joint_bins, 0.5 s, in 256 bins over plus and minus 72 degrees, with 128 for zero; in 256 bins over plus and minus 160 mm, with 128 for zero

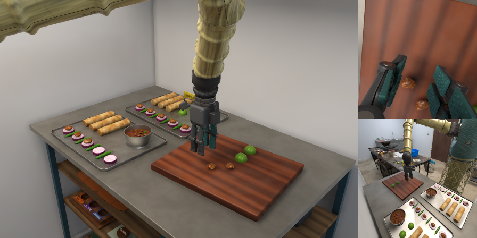R joints 114 48 28 96 -74 -47 -45, 729 -432 92, 0 0 -100, 98 -21 0, 45. Torso joints 799. Base. Camera -115 -866 639, 77 48 -43, 53 -85 0

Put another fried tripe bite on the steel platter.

124 134 129 114 134 126 108 102 128 128 128 128
